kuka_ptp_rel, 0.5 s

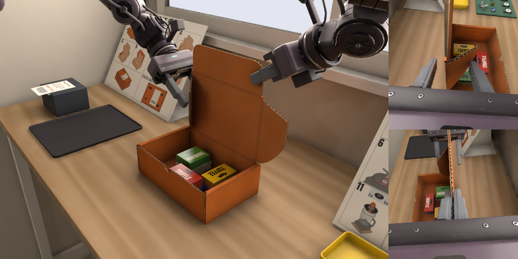R joints 73 55 -94 85 -42 39 37, 523 -137 254, -1 82 -57, 100 2 0, 2. L joints 76 39 -119 81 -8 32 55, 508 38 159, 1 -82 -58, -100 -1 0, 54. Torso joints 905. Base. Camera 38 -542 471, 56 69 -47, 78 -63 0

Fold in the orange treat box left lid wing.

R: PTP_REL {A1 -0.01, A2 0.07, A3 0.02, A4 0.09, A5 0.01, A6 -0.03, A7 0.01}
R: GRIP(0.0)
L: PTP_REL {A1 0.01, A2 -0.62, A3 0.17, A4 -1.25, A5 -0.30, A6 0.91, A7 0.09}
L: GRIP(0.3)
